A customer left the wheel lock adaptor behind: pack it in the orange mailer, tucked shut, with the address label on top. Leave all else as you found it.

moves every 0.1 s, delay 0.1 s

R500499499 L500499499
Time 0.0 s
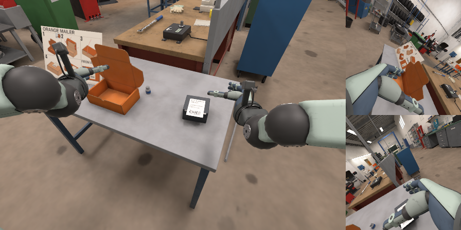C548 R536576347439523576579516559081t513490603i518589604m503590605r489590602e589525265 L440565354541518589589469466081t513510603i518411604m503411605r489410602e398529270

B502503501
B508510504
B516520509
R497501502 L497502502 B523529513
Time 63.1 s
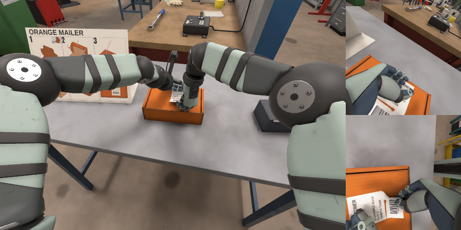C548 R507602362457573554525567430001t513532604i520544605m504547605r490541602e544536289 L510600382583548527552452429020t512477604i517444605m503444605r490446601e438541305

R499497501t500490500i501516499m500509500r500513500 Lr495489502
R499498497t500491500i499516498m500509500r500515500
R500498493i498513498
R501497490i497509499 Lr496487503
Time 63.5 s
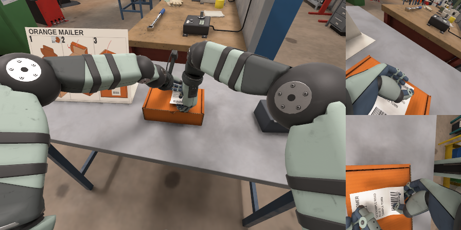C548 R507601362457572554525567430023t513522604i519558604m504557605r490556602e544535288 L510600382583548527551452429020t512477604i517444605m503444605r489448601e438541304

R501497489i496507500 Lr496485503
R501498489 Lr496483503
R500498489i498502501 Lr496482503
R501498494i498501501 Lr496482503
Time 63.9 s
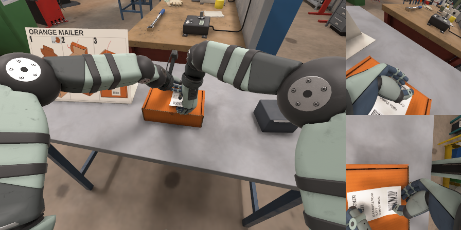C548 R506600358457572554525567430027t513521604i516564604m504558605r490558602e546532287 L510599382583548527551451429020t512477604i517444605m503444605r489448602e438541305

Ri501495501 Lr497482502
Ri502494501 Lr497482502
Ri502494501
Lr498481502
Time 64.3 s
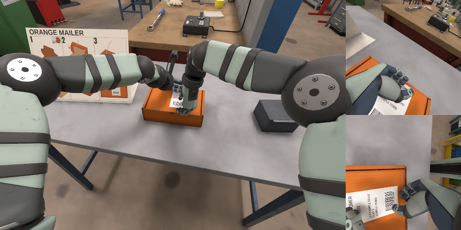C548 R507600358457573554525567430025t513521604i517559605m504558605r490558602e546532287 L510599382583548527551451429020t512477604i517444605m503444605r489447602e438541305

Lr498481501
R500501501
R500502502 Lr497481501
hold
Lr497481502
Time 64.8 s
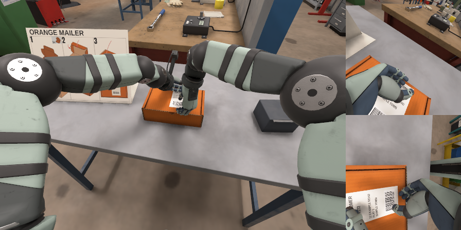C547 R507601359457573554525567430024t513521604i517557605m504558605r490558602e546533287 L510599382583548527551451429020t512477604i517444605m503444605r490445602e438541305

hold
Lr497480501
R507497499500502503500t500496500i501504500m500503500r500504500 L499509501r497480501
R518493497499504508500t500492500i501508500m500507500r500508500 L500509501500501502500
R527491497498506512500t500490500i500509500m500509500r500509500 L501509501500501505500
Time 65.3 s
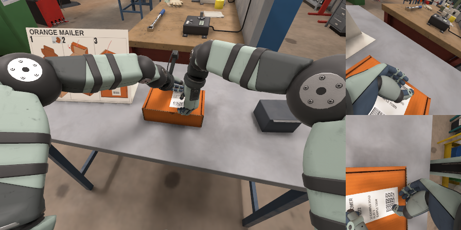C548 R510599358455570555519568429031t513518604i518561606m504561605r490562602e552531286 L511599382583549527552452429020t512477604i517444605m503444605r490444602e440540305

R531492498497508514500t500493500 L502509501500501505500
R528496500497509514500 L502509500499501504500
R523501502497508513500 L503509500499501504500
R516508503497506510500 L501509494500501503500
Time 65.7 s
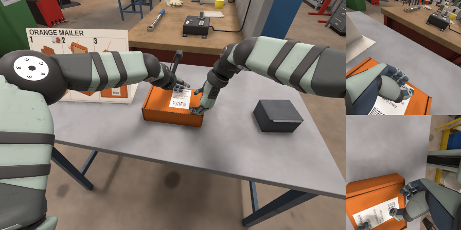C548 R522597358448563558496566425044t513511604i517567606m504568605r490568602e570533285 L511600382579556526555456429020t512477604i517444605m503444605r490443601e443539304

R510514502499503506500 L499509483r496483503
R505513500500502503500 L496510475r496486503
R501507499i501502500 L494510470498501501500r495490502
R500505500499500500500i502504500 L494511469r494494501
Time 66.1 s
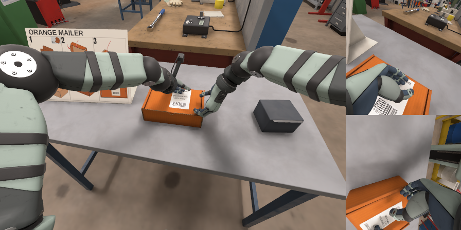C548 R525600358446560560488565425042t513511604i516563605m504568605r490568602e576536285 L511599373578556527555458427020t512477604i517444605m504444605r492434604e439535302

Ri502506500 L495511471r494497501
Ri502508500 L495511471497500500500r493499501
Ri503509500 L495511470r493500501
Ri503510500 L504510476r494500500
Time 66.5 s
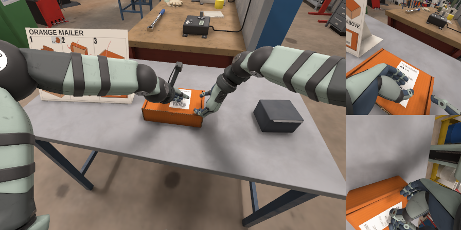C548 R525600358446560559489564424042t513511604i516563605m504568605r490568602e576537285 L509600361579556527555458427020t512477604i517444605m503444605r490440603e435532298

L518509488r495498500
Ri503511500 L523509502
L517508517r496497501
Ri503512500 L510507526
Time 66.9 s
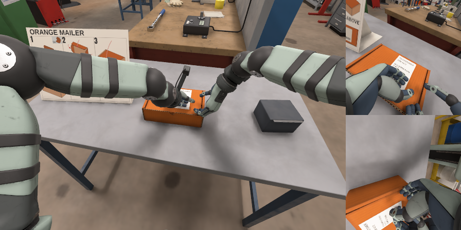C547 R525600359446560559489564424042t513511604i517564605m504568605r490568602e576537286 L515600362578557526555458428020t512477604i517444605m503444605r488447601e442532300

Ri503513500 L506506530r497491503
L505506532r498489503
Ri503514500 L505506532r498487503
L505506531r498486503
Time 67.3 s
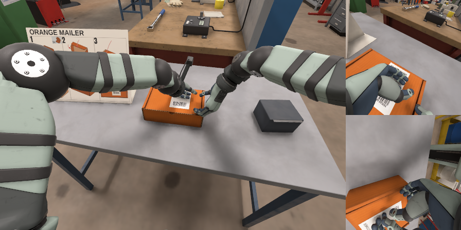C548 R525600359446560559488564424043t513511604i517565605m504568605r490568602e576537286 L518600376578557526555457429020t512477604i517444605m503444605r488449601e447537303

Ri503514500 L505507531r498485503
Ri503514500 L497507525r499485503
Ri503515499 L483507514r499484503
Ri504515499 L472507507r498483503
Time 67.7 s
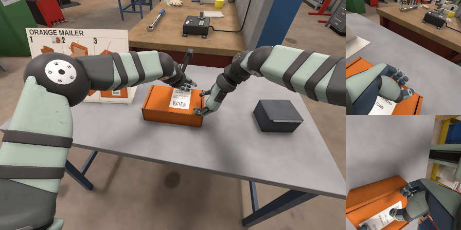C548 R524600359446560559488564424043t513511604i517566606m504568605r490568602e575537286 L516600385578557526555457428020t512477604i517444605m503444605r490448602e449541305

L467507505r498482502
Ri504515499 L472507496
R502507499500500499500 L483508481r497483502
Ri504515499 L490509470
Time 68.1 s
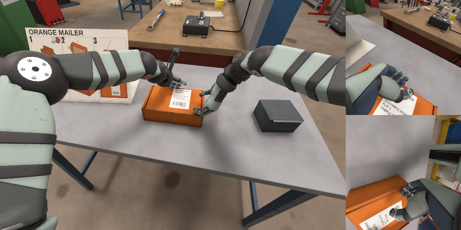C548 R525600358446560559488564424044t513511604i517567605m504568605r490568602e576536285 L506600383579556527555457428020t512477604i517444605m503444605r491439603e440539303

R501507499i504515499 L494510465r497490501
L495511465r496494501
Ri504515499 L495511465r495496501
L495510465r495498501
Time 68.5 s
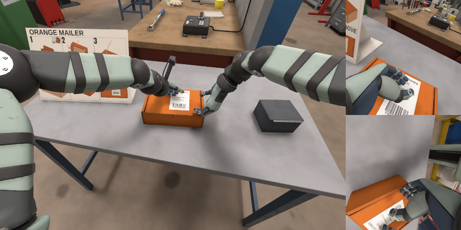C548 R525600359446560559488564424044t513511604i517567605m504568605r490568602e576536285 L504600369579556527555458427020t512477604i517444605m504444605r492437603e433534299

L495510466r495499501
L496509473r495500501
L498508486r495500500
Ri504515499 L499508495r495499501
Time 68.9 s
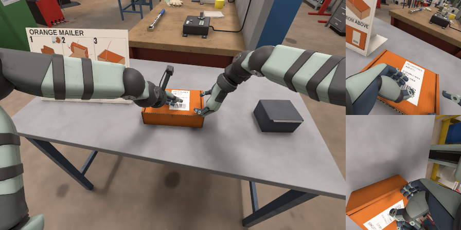C548 R525600359446560559488564424044t513511604i518567605m504568605r490568602e576536285 L503600360579556527555458428020t512477604i517444605m503444605r490441603e430531296

Lr495499501
Lr495498501
R501501500t500497500i505519498m500503500r500503500 L499501497t500504500i500496500m500496500r495492501
R502490500 L499489497t500507500i500492500m500492500r495486501
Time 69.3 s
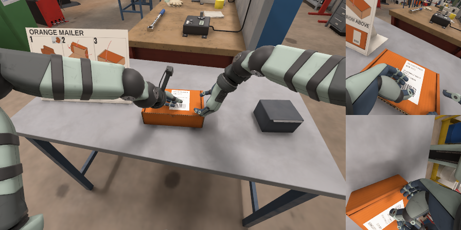C548 R525599358446560559489564424046t513510604i518569605m504568605r490568602e576536285 L503600359578556526555457428022t512478604i517444605m503443605r488445602e429530296

R509481496i504518498 L491480496t500510500i500490500m500490500r496483500
R520476489i502510498 L478474493t501511500i500489500m500489500r500485499
R530476484i498497501 L467475489t501509500m500492500r504495499
R535479483i496487502 L461479488r504500500
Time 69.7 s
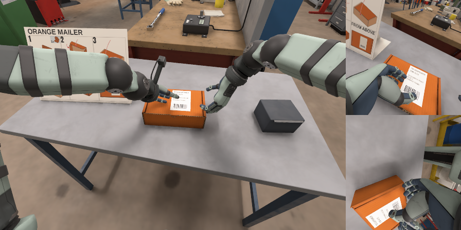C548 R533590354446560559489564424057t513508604i521585604m504571605r490570602e580531278 L494590356578557526555457428046t513490604i517431605m503431605r486426602e420527288

R537483484i496486502 L459483490r504503500
R538485484 L459484491t500501500
R535486485i499495500 L462486491e467509479
R530486486i500498500 L467487491e473510482
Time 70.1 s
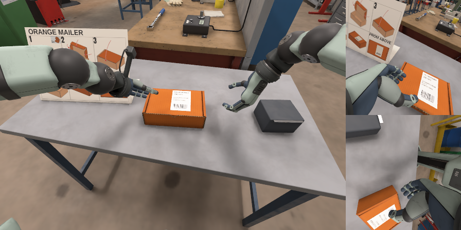C548 R550583348446560559489564424051t513508604i517571606m504571605r490570602e588527269 L476584352579556525554457428050t513492604i517430605m503429605r490429602e404529277

R525489489 L473489493e480508485
R520492492 L480491494e486507489
R513495495 L487494496
R505498497
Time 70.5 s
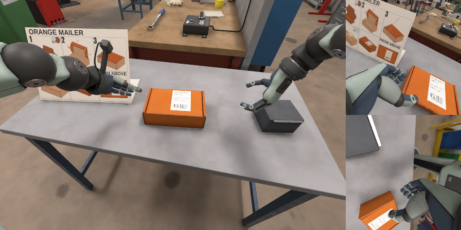C548 R559579344447560559489564424050t513508604i518571605m504571605r490570602e590525264 L467580350579556525554457428050t513492604i517430605m503429605r490429602e397532271

hold
R500500499
L500500499
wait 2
R500499497
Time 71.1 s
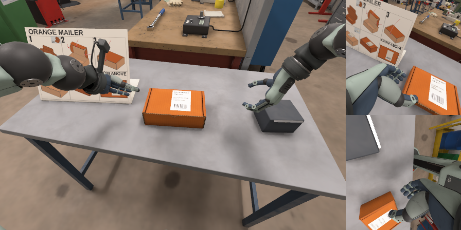C548 R559579344447561559489564424050t513508604i518571605m504571605r490570602e590524264 L467580350578557525555457428050t513492604i517430605m503429605r490429602e396532271

hold
R500499498
hold
hold
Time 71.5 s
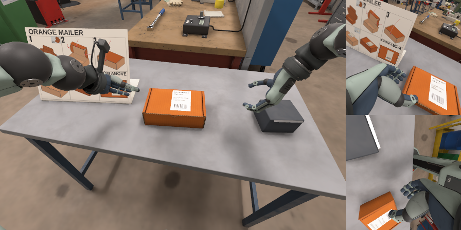C548 R559579344447561559489564424050t513508604i518571605m504571605r490570602e590524264 L467580350578557525555457428050t513492604i517430605m503429605r490429602e396532271

hold
hold
hold
hold
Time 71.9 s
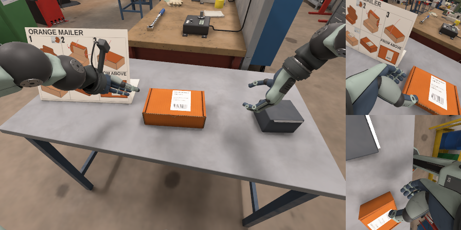C548 R559579344447561559489564424050t513508604i518571605m504571605r490570602e590524264 L467580350578557525555457428050t513492604i517430605m503429605r490429602e396532271

hold
hold
hold
hold
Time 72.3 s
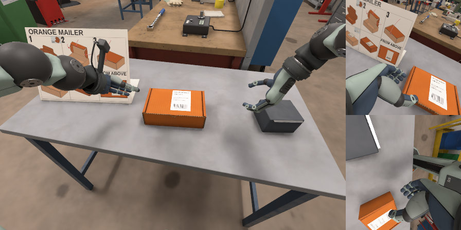C548 R559579344447561559489564424050t513508604i518571605m504571605r490570602e590524264 L467580350578557525555457428050t513492604i517430605m503429605r490429602e396532271

done
